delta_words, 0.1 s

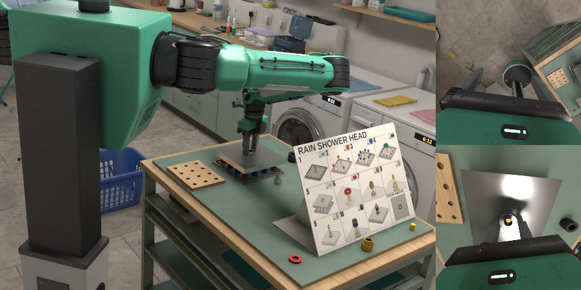R 167 753 1659, 0 100 0, 65 0 76, 38. L -407 431 1857, 0 100 0, 96 0 -27, 110. Base. Camera 837, 3 41 91, 100 -7 0

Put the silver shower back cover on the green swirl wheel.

R down 8 close 9 B500500500
